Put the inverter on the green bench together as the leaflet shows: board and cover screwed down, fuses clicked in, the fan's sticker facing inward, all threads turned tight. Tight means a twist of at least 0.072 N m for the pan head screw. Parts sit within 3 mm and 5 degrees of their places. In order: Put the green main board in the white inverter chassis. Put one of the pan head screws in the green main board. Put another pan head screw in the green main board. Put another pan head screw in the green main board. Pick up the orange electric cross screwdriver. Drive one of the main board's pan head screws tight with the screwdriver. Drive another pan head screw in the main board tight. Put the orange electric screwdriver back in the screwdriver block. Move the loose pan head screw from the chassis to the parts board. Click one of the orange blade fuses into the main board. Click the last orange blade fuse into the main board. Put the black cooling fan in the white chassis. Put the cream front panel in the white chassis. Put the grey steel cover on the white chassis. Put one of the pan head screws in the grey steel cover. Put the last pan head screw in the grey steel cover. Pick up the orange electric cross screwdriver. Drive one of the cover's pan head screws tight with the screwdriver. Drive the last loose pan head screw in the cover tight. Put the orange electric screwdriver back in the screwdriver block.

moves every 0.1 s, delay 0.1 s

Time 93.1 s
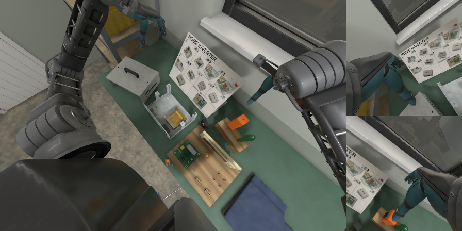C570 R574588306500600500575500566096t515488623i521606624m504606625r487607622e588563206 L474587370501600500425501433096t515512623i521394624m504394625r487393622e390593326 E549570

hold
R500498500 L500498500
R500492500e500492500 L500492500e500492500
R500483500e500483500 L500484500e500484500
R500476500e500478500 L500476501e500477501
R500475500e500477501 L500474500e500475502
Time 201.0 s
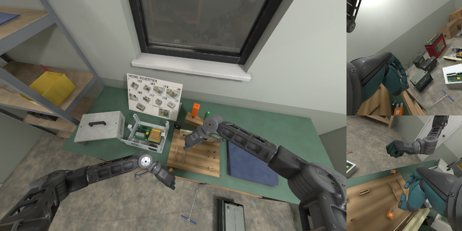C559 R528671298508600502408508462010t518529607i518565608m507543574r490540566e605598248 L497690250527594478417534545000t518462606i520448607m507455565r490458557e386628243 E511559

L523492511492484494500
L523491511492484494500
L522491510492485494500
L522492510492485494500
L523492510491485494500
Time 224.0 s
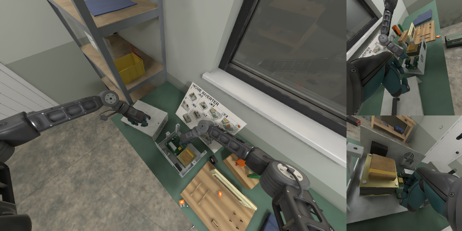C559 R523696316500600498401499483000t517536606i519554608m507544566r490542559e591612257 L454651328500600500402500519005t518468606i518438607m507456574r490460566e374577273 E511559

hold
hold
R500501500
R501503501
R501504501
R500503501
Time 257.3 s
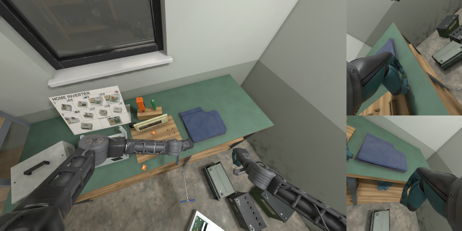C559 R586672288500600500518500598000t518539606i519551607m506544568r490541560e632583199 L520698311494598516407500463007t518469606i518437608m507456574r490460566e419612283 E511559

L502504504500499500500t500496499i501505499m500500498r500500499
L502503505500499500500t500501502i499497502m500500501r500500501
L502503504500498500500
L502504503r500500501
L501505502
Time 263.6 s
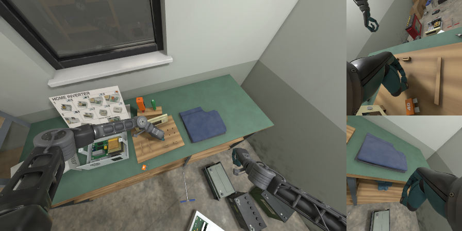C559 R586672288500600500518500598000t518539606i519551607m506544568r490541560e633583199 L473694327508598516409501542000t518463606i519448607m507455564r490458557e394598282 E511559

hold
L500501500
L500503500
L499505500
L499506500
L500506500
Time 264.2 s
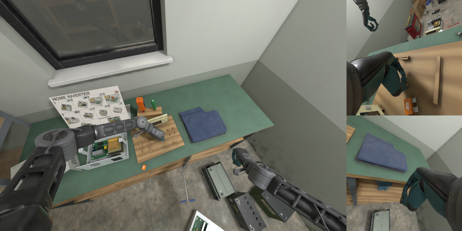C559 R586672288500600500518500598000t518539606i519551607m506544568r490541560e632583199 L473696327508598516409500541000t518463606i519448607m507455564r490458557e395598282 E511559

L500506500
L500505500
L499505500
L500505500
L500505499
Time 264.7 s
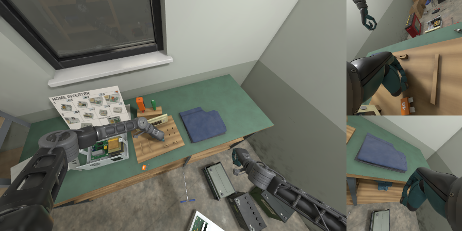C559 R586672288500600500518500598000t518539606i519551607m506544568r490541560e632583199 L473699327508598516409500541000t518463606i519448607m507455564r490458557e396600282 E511559

L500504500
L499504500
L500500500
hold
hold
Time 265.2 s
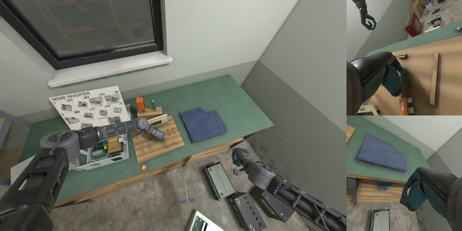C559 R587677279500600500519500598000t518539606i519551607m506544568r490541560e633588190 L474705318508598516409501542000t518462606i519448607m507455564r490458557e397606274 E511559

hold
hold
hold
L499500500t500498499i500502499
Lt500499500i500501500
Lt500502500i500498500
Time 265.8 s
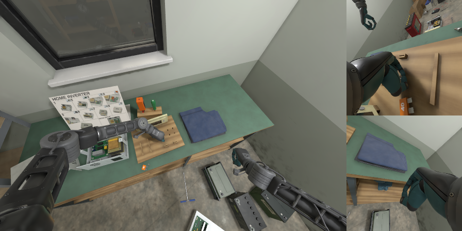C559 R586672288500600500518500598000t518539606i519551607m506544568r490541560e632583199 L473700327508598516409500541000t518462606i519448607m507455564r490458557e396601282 E511559

Lt500505501i499496500
Lt500509500i499489500m500500502r500501502
Lt500506500r500501505
Lt500503500m500501507r500501505
Li499497501m500501507r500501505
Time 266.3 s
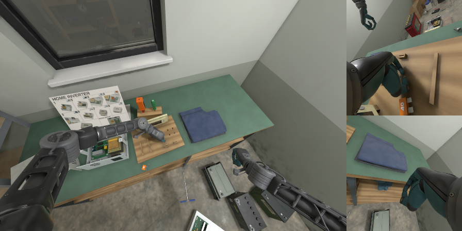C559 R586672288500600500518500598000t518539606i519551607m506544568r490541560e632583199 L472700327508598516409500541008t518470606i518439607m507455566r490459560e396601282 E511559

Lm499501506r500501504
Lm499500503
Lm500500502
hold
Lm500500501
L500498500
L500493500
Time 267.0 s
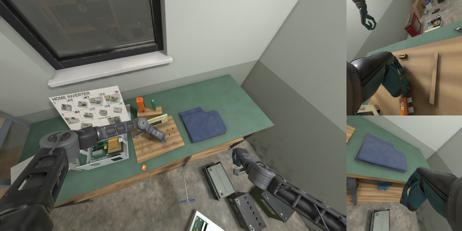C559 R586672288500600500518500598000t518539606i519551607m506544568r490541560e632583199 L473700327508598516409500541008t518470606i518436608m506457574r490460566e396601282 E511559

L499489500
L499487500
L500490499
L500495500
hold
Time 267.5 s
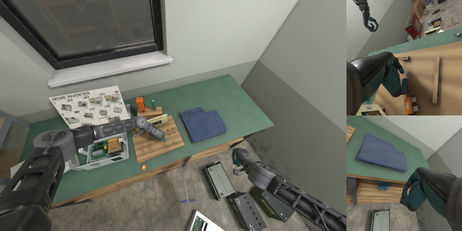C559 R586672288500600500518500598000t518539606i519551607m506544568r490541560e633583199 L472695327508598516409500541009t518470606i518436608m506457574r490460566e394598282 E511559

hold
hold
L501492500500497500500t500504500i500496500
L501484500500494500500
L500482500499490500500
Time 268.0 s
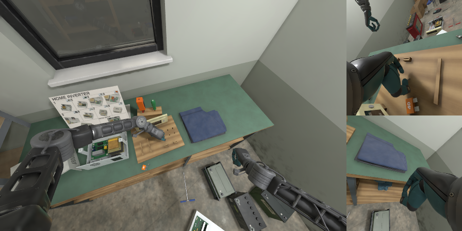C559 R586672288500600500518500598000t518539606i519551607m506544568r490541560e632583199 L473692327507598516408500539012t518472606i517434608m506457574r490460566e393597282 E511559

L500483500498485500500e488485499
L501484500498482500500e489484500
L501484500498481499500e489482500
L500484499497482499500
L500483500498482499500
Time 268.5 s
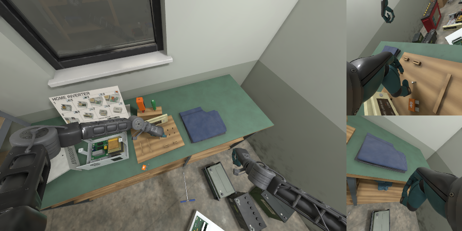C559 R586673288500600500518500598000t518539606i519551607m506544568r490541560e632583199 L473683327504599514401502510014t518474606i517432608m506457574r490460566e386589281 E511559

L501484500498481500500
L501484500498481500500
L501484500497482499500
L501484499497482499500
L501484499497481499500
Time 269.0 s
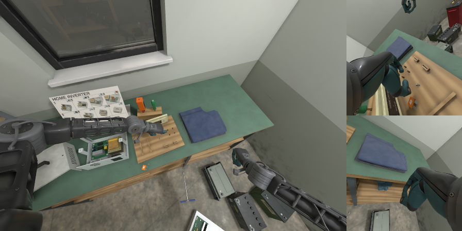C559 R586673288500600500518500598000t518539606i519551607m506544568r490541560e632583199 L473674327501599511403503477014t518474606i517432608m506457574r490460566e383579282 E511559

L501484500498481499500e491500493
L501484501498481500500
L501483501498481500500
L501484500498481499500
L501484500498482499500
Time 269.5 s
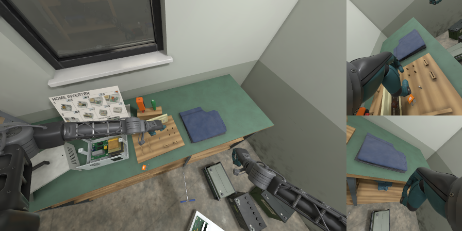C559 R586672288500600500518500598000t518539606i519551607m506544568r490541560e632583199 L473666326499600507416503445014t518474606i517432608m506457574r490460566e379579278 E511559

L500484501498482499500
L501485501498481499500
L501488500498481499500
L501490500498482500500
L501492500498482500500
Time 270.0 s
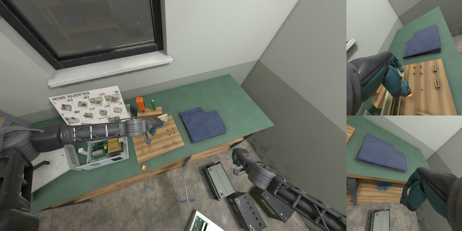C559 R586672288500600500518500598000t518539606i519551607m506544568r490541560e633583199 L474658326499600502440502420014t518474606i517432608m506457574r490460566e377582276 E511559

L501495500498482499500
L501499500499482499500e508504505
L500502500499482500500
L501505500500482501500
L501508499500481501500
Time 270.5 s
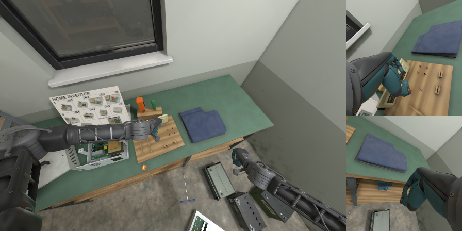C559 R586673288500600500518500598000t518539606i519551607m506544568r490541560e632583199 L474657326500600499470499405014t518474606i517432608m506457574r490460566e381584278 E511559

L501511499500481500500
L500514500500482500500
L500516500500482500500e517512507
L501517500500482500500
L502517500500482501500
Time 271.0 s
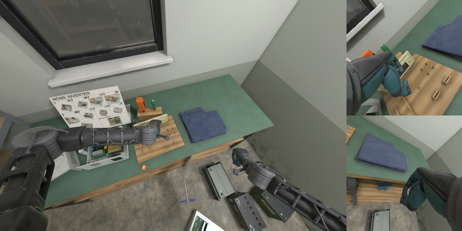C559 R586673288500600500518500598000t518539606i519551607m506544568r490541560e632583199 L474664326500600499504499400014t518474606i518432608m506457574r490460566e388591281 E511559

L501518499500481501500
L501518499501481500500
L500518499501482500500
L500517500500482500500
L501517500500482500500e519513502
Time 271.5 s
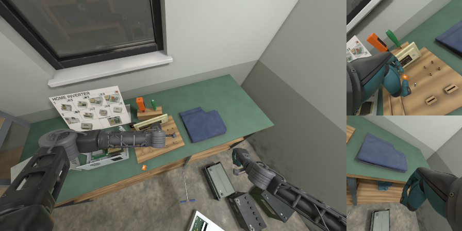C559 R586672288500600500518500598000t518539606i519551607m506544568r490541560e633583199 L474673326500600500537500407014t518474606i517432608m506457574r490460566e397599283 E511559

L501517500500482501500e520512502
L501517500500482501500e520513500
L501518500500481500500e519515498
L501518499500481500500e519514498
L501517499500482500500
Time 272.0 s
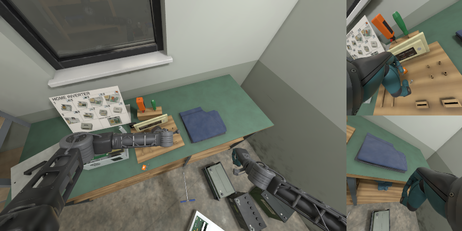C559 R586673288500600500518500598000t518539606i519551607m506544568r490541560e632583199 L475683326500600499567499425014t518474606i518432608m506457574r490460566e407607283 E511559

L501517500500482500500
L501518500500482500500
L501517500500482500500
L500514500500485500500
L500510500500489500500
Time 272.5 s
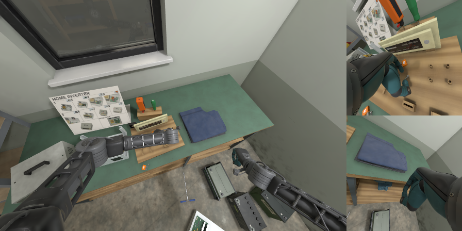C559 R586672288500600500518500598000t518539606i519551607m506544568r490541560e632583199 L475692325501600499587499451014t518474606i518432608m506457574r490460566e417614281 E511559

L500505500501494500500
hold
hold
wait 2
L499501500t500498500i500503499
L498503501500501500500t500491497i501510496m500500498r500500499
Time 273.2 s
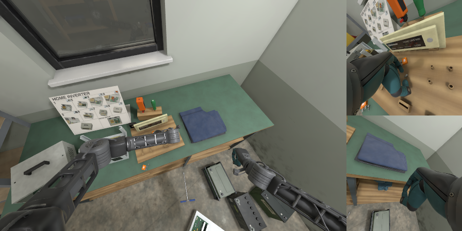C559 R586673288500600500518500598000t518539606i519551607m506544568r490541560e632583199 L475694325501600500591499458014t518474606i518432608m506457574r490460566e420616280 E511559

L496504500t500497499i500504499m500500499r500500501
L496504500500501500500t501490496i502509496m500500498r500500498
L496505500t500502501i500500501m500500501r500500501
L496505500500501500500t500495499i501507498m500500499r500500498
L496504500t500504503i499496503m500500502r500500501
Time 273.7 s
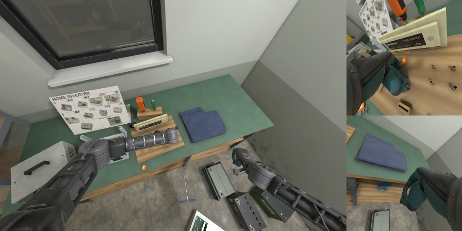C559 R586673288500600500518500598000t518539606i519551607m506544568r490541560e632583199 L473696326501600500590499457003t518466604i519440605m506457573r490460565e419616279 E511559

L496504500500501500500t500503502r500500501
L496505500500502500500
L497505500
L499504500
L500503500
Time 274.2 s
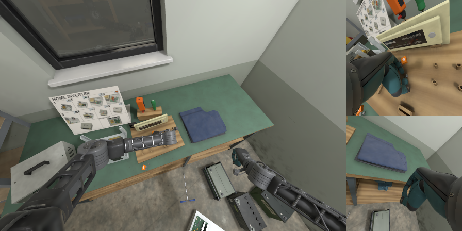C559 R586673288500600500518500598000t518539606i519551607m506544568r490541560e633583199 L471699326501600500589499455007t518469606i518437608m506457574r490460566e418617279 E511559

L501504500
L500504500
L500504500
L500504501
L500500500
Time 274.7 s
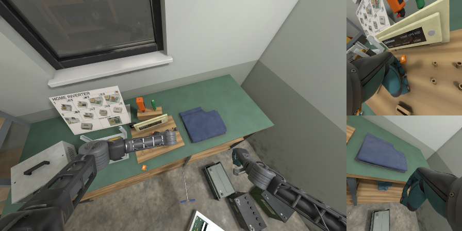C559 R586673288500600500518500598000t518539606i519551607m506544568r490541560e633583199 L471700326501600500589499455007t518469606i518438607m506457574r490460566e418617278 E511559

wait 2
L500500500
hold
Li499499501
Lt500495500i500504501
hold
Li501505500
Lt500498500i501505500
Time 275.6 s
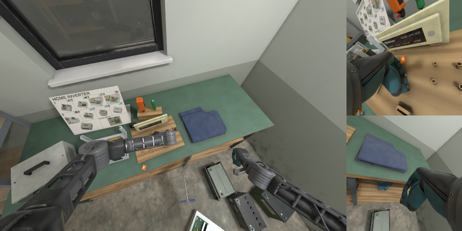C559 R587677279500600500519500598000t518539606i519551607m506544568r490541560e633588190 L473705317501600500589499454003t518466607i518440608m506457574r490460566e419622270 E511559

Li501505500
Li501505500
Lt500504500i500505500
Lt500499499i500502499m500500499r500500499
Lt500496498i500503498m500500497r500500497
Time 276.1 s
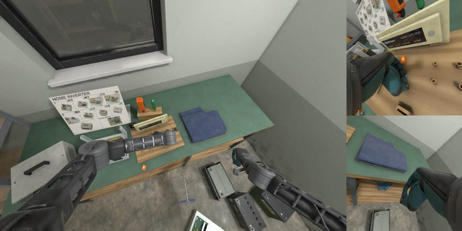C559 R587677279500600500519500598000t518539606i519551607m506544568r490541560e633588190 L473705317501600500589499454000t518465607i519447608m506457574r490460566e419622270 E511559

L500501500
Lm500500497r500500497
Lt500497499m500500497r500500497
Lm500500497
Lm500500497r500500497
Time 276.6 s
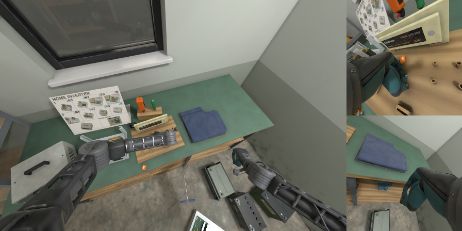C559 R586673288500600500518500598000t518539606i519551607m506544568r490541560e632583199 L472700326501600500589499455000t518463606i519448607m506457570r490460562e418618278 E511559

L500501500m500500497
hold
Lm500499497r500499499
hold
hold
Lr500499499
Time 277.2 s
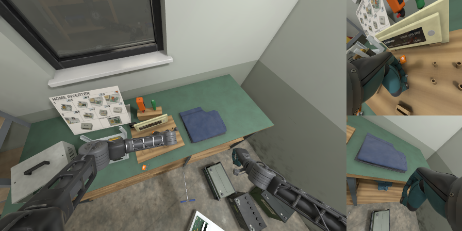C559 R586673288500600500518500598000t518539606i519551607m506544568r490541560e632583199 L472700326501600500589499455000t518463606i519448607m506456565r490459558e418618278 E511559

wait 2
L500497500
L500493500
L500490501
L500488500t501496499i501503499r500499500
L500487500
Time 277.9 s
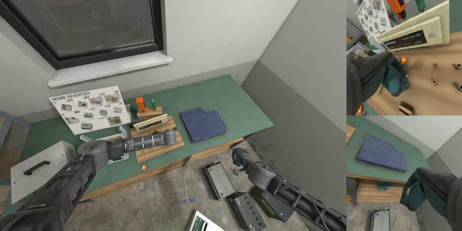C559 R586673288500600500518500598000t518539606i519551607m506544568r490541560e632583199 L471698326501600500589499455000t518463606i519448607m506456564r490458558e417617279 E511559

L499488500
L499492500t500496498i500504498
hold
hold
hold
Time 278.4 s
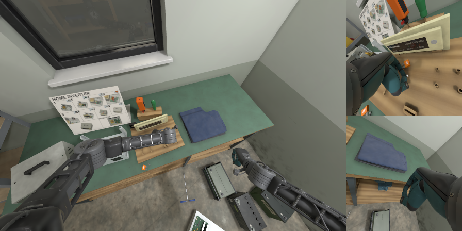C559 R586673288500600500518500598000t518539606i519551607m506544568r490541560e633583199 L471693326501600500589499455000t518462607i519448608m506456564r490457557e415616279 E511559

hold
R489499505499502502500t500501499i500499499m500500501r500500501 L503498500503502499500
R477497510499504504500t500497501i499505500m500500502r500499503 L505496500506504497500
R465496517498507506500t500492502i499511500m500501504r500499505 L505493501510505496500
R458495520497509507500t500490501i499512500r500499505 L506492500513507495500
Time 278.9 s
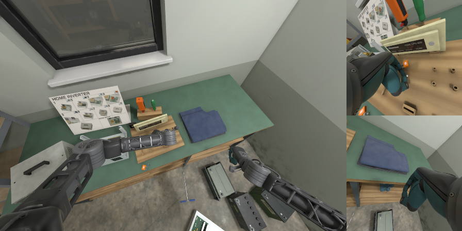C559 R580672290496600499522502597000t518538606i519554607m506544569r490541562e632585202 L473692326504600506587500451000t518462607i519448608m506456564r490457557e414615279 E511559

R454495522497509508500m500500502 L508491500514508494500e486496498
R453495522497509508500m500500502 L508491500514508493500e487496499
R453495522497509508500m500499503 L509491501515508493500
R454495522498509508500e477520536 L508491500515508493500
R454495521498510508500e475517535 L509491500514508493500
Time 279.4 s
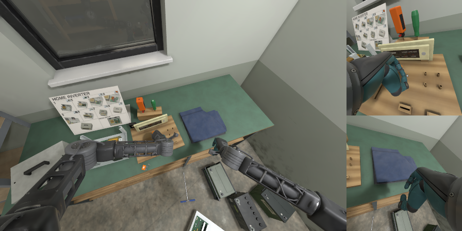C559 R556674293481598495538512592010t518529607i518564607m506544574r490540566e624603210 L479691319517594530579505439000t518462606i519448608m506456564r490457557e408619270 E511559

R454495521497510508500 L508492501514507494500
R454495522497509508500 L508492501514507494500
R454495521497509508500 L508492501514508493500
R453495521497509508500e466514529 L508491501515508493500
R453495521498509508500e465511528 L508491501515508493500e492508489
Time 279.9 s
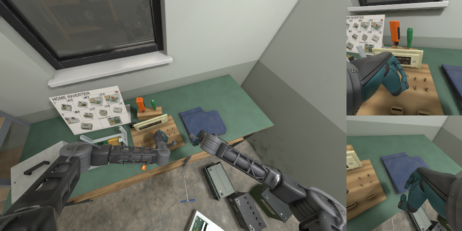C559 R529666313465594494550524583010t518529607i518564607m506544574r490540566e608608237 L483682329533580550571513431000t518462606i519448608m506456564r490457557e403614276 E511559

R454495521498509508500e464510525 L509492501514508494500e492512485
R454496520497509508500e461509523 L508493501514508494500e493512484
R454496521497509508500e460508521 L508492502515508493500e495511485
R455495521498509508500e460506519 L508492502515507493500e496510486
R462496517498508507500e466504515 L508492502515508493500e497510487
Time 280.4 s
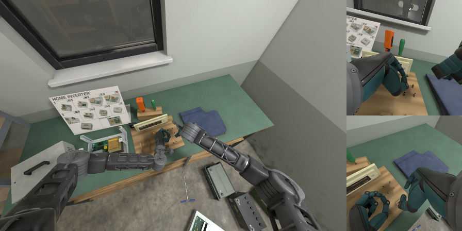C559 R504664324451587496559536572010t518529607i518564607m506544574r490540566e587613250 L488676330549560563563525427000t518462606i519448608m506456564r490457557e399619269 E511559

R472497512499506505500 L508492502514508494500e498509488
R485498507 L507494501511506495500e500506492
R495499502500501501500 L506495500509505496500
L504497500505503497500
hold
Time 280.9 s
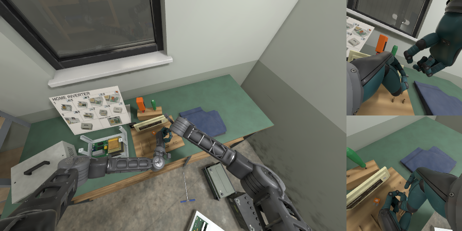C559 R494663329446584499562541567010t518529607i518564607m506544574r490540566e576614255 L492673331561542567557536426000t518462606i519448608m506456564r490457557e399623264 E511559

R500500500
hold
hold
R502507502496498503500t500502499i500499500
R504514503492495506500t500504498i500497499m500500497r500500498
R505517503491494507500t500501499i500499500m499500500r499500500 L500500501
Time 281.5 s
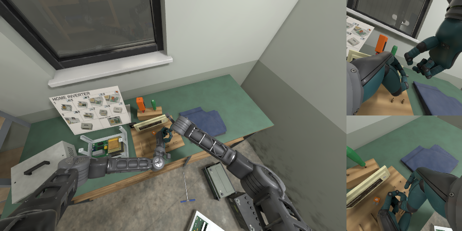C559 R494665329443582494559545567009t518530606i518564607m506544574r490540566e576614255 L492672331561541567557535426000t518462606i519448608m506456564r490457557e399623264 E511559

R504515503491494506500t500503499i500498499m500500498r500500499
R500511501494496504500t500499500i500500501m500500501r500500501
R498507500t500502500i500497500m500500499r500500499
Rt500499501i500501501m500500502r500500501
Rt500501500i500498499m500500501r500501500
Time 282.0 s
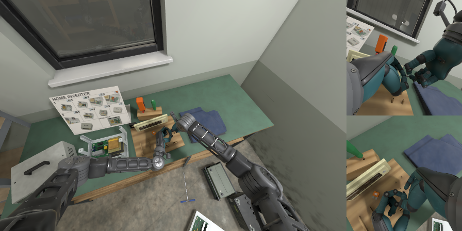C559 R496675321438576482551557565005t517532605i518561607m506543573r490540565e575620245 L493677323562541567557535426000t518462606i519448608m506456564r490457557e400628256 E511559

R500500500t500499501i500501501r500500501
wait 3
R499500499
R498501499
Ri500500499
hold
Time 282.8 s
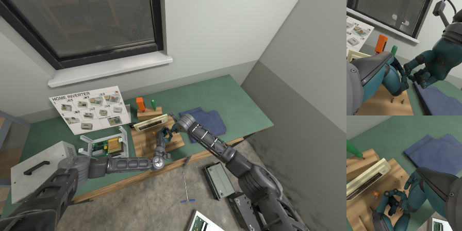C559 R494671329438576482550556565006t517532606i518562608m506543574r490540566e574615254 L492672331561541567557535426000t518462606i519448608m506456564r490457557e399623264 E511559

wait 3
Rt500505500i500496501
hold
Ri500495500
Ri501494500
Rt500501500i501494500
